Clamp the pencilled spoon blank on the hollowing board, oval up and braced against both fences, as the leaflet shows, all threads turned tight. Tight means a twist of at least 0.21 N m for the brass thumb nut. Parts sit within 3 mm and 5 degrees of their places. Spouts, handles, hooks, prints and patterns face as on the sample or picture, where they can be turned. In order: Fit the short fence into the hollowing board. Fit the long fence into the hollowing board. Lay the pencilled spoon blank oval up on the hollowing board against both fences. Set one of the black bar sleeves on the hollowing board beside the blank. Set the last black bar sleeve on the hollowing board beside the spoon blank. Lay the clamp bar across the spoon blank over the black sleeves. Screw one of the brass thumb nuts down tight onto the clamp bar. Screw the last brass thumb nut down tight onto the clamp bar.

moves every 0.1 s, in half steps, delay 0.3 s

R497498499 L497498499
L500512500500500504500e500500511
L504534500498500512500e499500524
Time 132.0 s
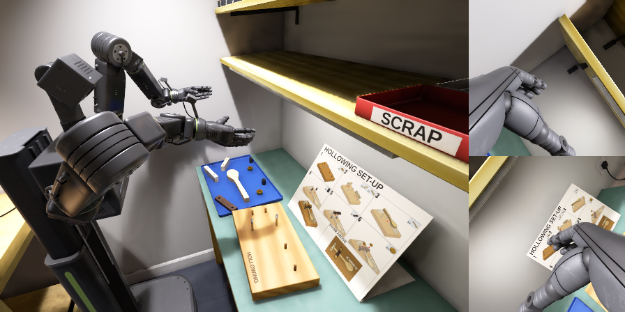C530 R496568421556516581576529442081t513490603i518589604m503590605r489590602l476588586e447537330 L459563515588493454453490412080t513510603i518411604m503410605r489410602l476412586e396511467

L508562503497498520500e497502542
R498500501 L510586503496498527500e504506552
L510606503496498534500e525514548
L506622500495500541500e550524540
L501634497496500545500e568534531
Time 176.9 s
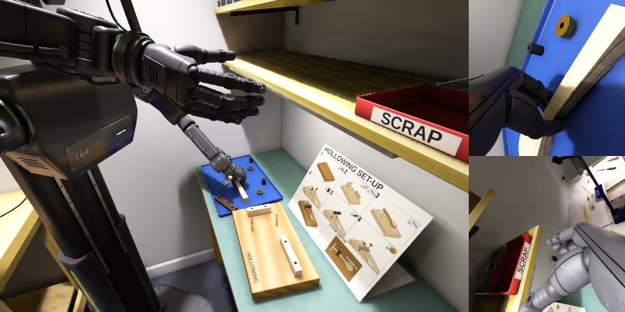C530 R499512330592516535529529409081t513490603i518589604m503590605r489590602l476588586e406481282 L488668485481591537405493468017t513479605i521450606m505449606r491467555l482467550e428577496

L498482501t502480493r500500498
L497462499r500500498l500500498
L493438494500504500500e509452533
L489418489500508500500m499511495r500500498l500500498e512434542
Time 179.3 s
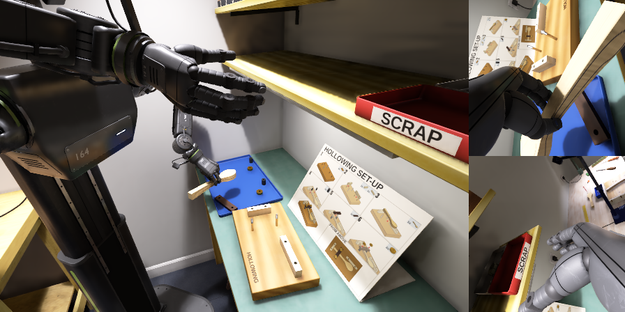C530 R499512330592516535529529409081t513490603i518589604m503590605r489590602l476588586e406481282 L465641451526594522430502571014t513476604i521449606m506449606r492465547l481465543e439545510

L489494429496552501500
L493494428498552501500
L502492428497554499500
L508492428499554498500
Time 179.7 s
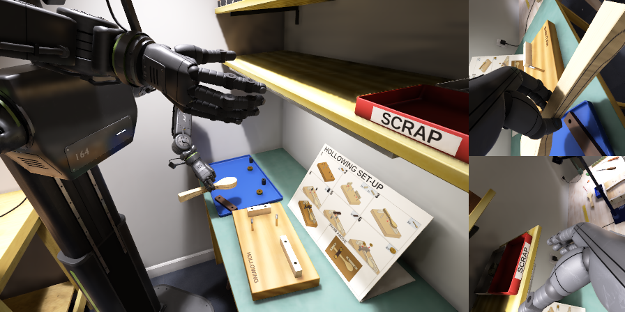C530 R499512330592516535529529409081t513490603i518589604m503590605r489590602l476588586e407481282 L462640442529595514450503586014t513476604i521449606m506449606r492465547l481465543e438546509

L514492428499552498500
L521492429502552499500
L529492433502552499500
L535492437503552497500
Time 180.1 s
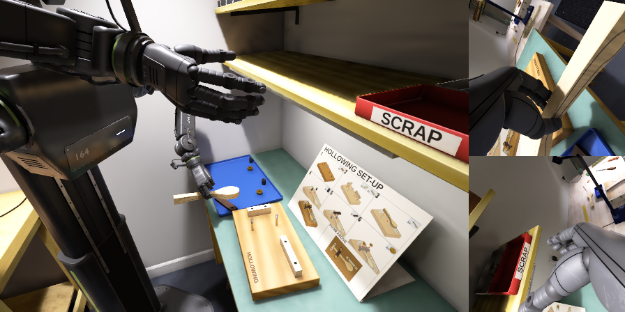C530 R499512330592516535529529409081t513490603i518589604m503590605r489590602l476588586e407481282 L462640429532595504480503598014t513476604i521449606m506449606r492465547l481465543e441551507

L540492439505552496500
L544492442504552494500
L550492446506552493500
L553490449506552493500
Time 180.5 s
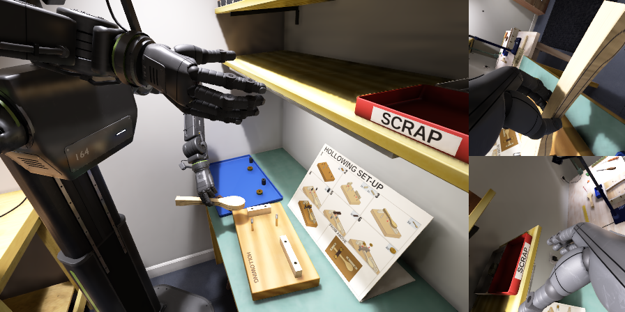C530 R499512330592516535529529409081t513490603i518589604m503590605r489590602l476588586e407481282 L466639420533594497504502600014t513476604i521449606m506449606r492465547l481465543e447554504

L557490454506552493500
L560490455506554493500
L561490459504554494500
L562490460503554492500
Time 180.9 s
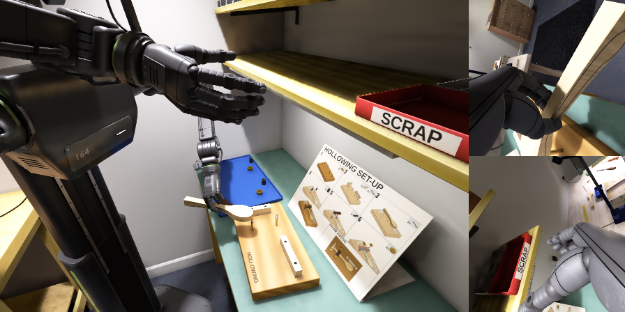C530 R499512330592516535529529409081t513490603i518589604m503590605r489590602l476588586e406481282 L474638411534594491532498595014t513476604i521449606m506449606r492465547l481465543e458556498

L563490462502552493500
L563492464500552496500
L567494467499552496500
L567496469497552497500t503480493i498511496r500499499
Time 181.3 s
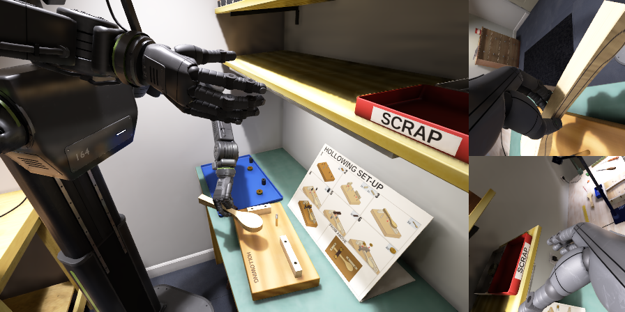C530 R499513330592516535529529409081t513490603i518589604m503590605r489590602l476588586e406481282 L484637404534593484557494582014t513476604i521449606m506449606r492465547l481465543e470555490

L565498470497552499500
L566502472497552499500
L567506474496552500500
L564512477496552500500
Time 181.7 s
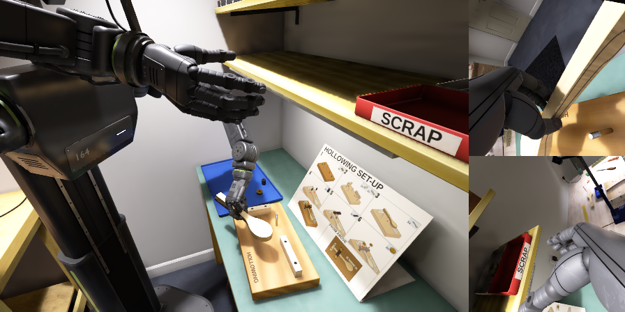C530 R499512330592516535529529409081t513490603i518589604m503590605r489590602l476588586e406481282 L494637399530592475578492562014t513476604i521449606m506449606r492465547l481465543e476557481

L546510482496538500500
hold
hold
hold
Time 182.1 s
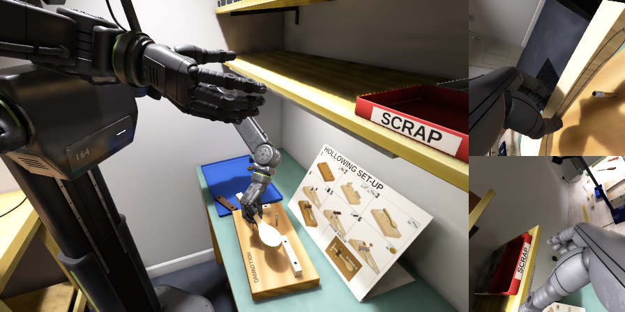C530 R499512329592516535529529409081t513490603i518589604m503590605r489590602l476588586e406481282 L505638394521592466592493538014t514476605i521449605m506449605r492464547l481465543e482561470

hold
L498498501502500499500
hold
hold
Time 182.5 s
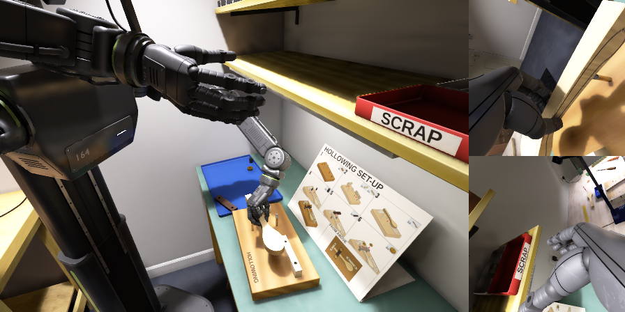C530 R499513329592516535529529409081t513490603i518589604m503590605r489590602l476588586e406481282 L508639393518591463595493529014t514476605i521449605m506449605r492464547l481465543e483563465

L517518495500512500500
L533536491500520500500
L534548489498520501500
L524546490
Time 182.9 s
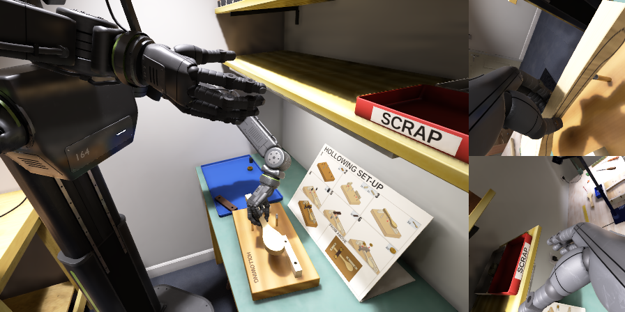C530 R499513329592516535529529409081t513490603i518589604m503590605r489590602l476588586e406481282 L508639393518591463596493529014t514476605i521449605m506449605r492464547l481465543e484563464

L511534496
hold
hold
hold
